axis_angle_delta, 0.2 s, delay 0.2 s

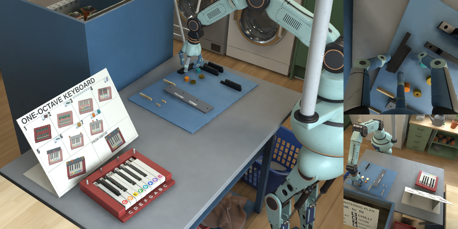R 644 217 35, 19 4 -98, -96 -18 -20, 52, tips 0 -34 147, 30 17 146, -29 17 147. Base. Camera -878 1402 1140, 66 -47 -59, -58 -82 1

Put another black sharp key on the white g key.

position: 0.1 0.1 -1.0; gripper: 5.2; thumb: 0.0 0.0 0.0; index: 0.0 0.0 0.0; middle: 0.0 0.0 0.0
base: 0.0 0.0 0.0
